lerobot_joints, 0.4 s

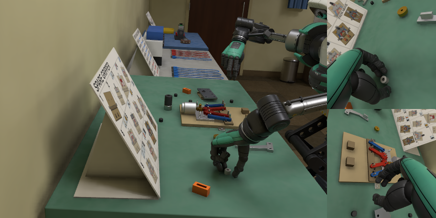R joints 103 52 -78 121 92 -65 9, 451 -50 131, 0 -1 -100, 49 87 -1, 22, tips 15 29 124, 24 65 125, 6 65 125, -10 41 66, -22 39 60. L joints 115 70 -117 60 138 -65 -74, 557 493 15, 0 -1 -100, -64 77 0, 27, tips 15 -26 124, 24 -67 125, 6 -68 125, -10 -40 66, -22 -39 60. Torso joints 180. Base. Camera 747 1239 446, -1 -94 -35, -100 -1 5
{"right_j1.pos": 103.0, "right_j2.pos": 52.4, "right_j3.pos": -77.8, "right_j4.pos": 120.5, "right_j5.pos": 91.6, "right_j6.pos": -65.0, "right_j7.pos": 8.9, "right_grip.pos": 22, "right_thumb_x.pos": 14.6, "right_thumb_y.pos": 28.5, "right_thumb_z.pos": 124.4, "right_index_x.pos": 23.8, "right_index_y.pos": 64.8, "right_index_z.pos": 125.2, "right_middle_x.pos": 6.4, "right_middle_y.pos": 65.5, "right_middle_z.pos": 125.5, "right_ring_x.pos": -10.3, "right_ring_y.pos": 40.5, "right_ring_z.pos": 66.2, "right_little_x.pos": -21.7, "right_little_y.pos": 38.6, "right_little_z.pos": 59.8, "left_j1.pos": 114.6, "left_j2.pos": 70.3, "left_j3.pos": -117.2, "left_j4.pos": 60.2, "left_j5.pos": 137.8, "left_j6.pos": -65.1, "left_j7.pos": -74.2, "left_grip.pos": 28, "left_thumb_x.pos": 15.3, "left_thumb_y.pos": -25.5, "left_thumb_z.pos": 124.2, "left_index_x.pos": 23.8, "left_index_y.pos": -67.3, "left_index_z.pos": 125.5, "left_middle_x.pos": 6.2, "left_middle_y.pos": -67.6, "left_middle_z.pos": 125.1, "left_ring_x.pos": -9.9, "left_ring_y.pos": -40.3, "left_ring_z.pos": 66.3, "left_little_x.pos": -21.5, "left_little_y.pos": -39.1, "left_little_z.pos": 59.8, "t1.pos": 180.2, "forward.pos": 0.0, "left.pos": 0.0, "turn_left.pos": 0.0}

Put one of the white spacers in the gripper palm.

{"right_j1.pos": 103.0, "right_j2.pos": 52.4, "right_j3.pos": -77.8, "right_j4.pos": 120.5, "right_j5.pos": 91.6, "right_j6.pos": -65.0, "right_j7.pos": 8.9, "right_grip.pos": 23, "right_thumb_x.pos": 14.5, "right_thumb_y.pos": 28.2, "right_thumb_z.pos": 124.4, "right_index_x.pos": 23.8, "right_index_y.pos": 64.8, "right_index_z.pos": 125.2, "right_middle_x.pos": 6.4, "right_middle_y.pos": 65.6, "right_middle_z.pos": 125.0, "right_ring_x.pos": -10.4, "right_ring_y.pos": 40.6, "right_ring_z.pos": 66.3, "right_little_x.pos": -21.4, "right_little_y.pos": 38.6, "right_little_z.pos": 59.8, "left_j1.pos": 114.6, "left_j2.pos": 70.3, "left_j3.pos": -117.2, "left_j4.pos": 60.2, "left_j5.pos": 137.8, "left_j6.pos": -65.0, "left_j7.pos": -74.2, "left_grip.pos": 17, "left_thumb_x.pos": 15.3, "left_thumb_y.pos": -30.5, "left_thumb_z.pos": 124.2, "left_index_x.pos": 23.9, "left_index_y.pos": -60.4, "left_index_z.pos": 125.6, "left_middle_x.pos": 6.2, "left_middle_y.pos": -62.6, "left_middle_z.pos": 125.0, "left_ring_x.pos": -9.9, "left_ring_y.pos": -40.3, "left_ring_z.pos": 66.5, "left_little_x.pos": -21.3, "left_little_y.pos": -39.3, "left_little_z.pos": 59.4, "t1.pos": 180.2, "forward.pos": -0.2, "left.pos": -0.1, "turn_left.pos": 0.0}
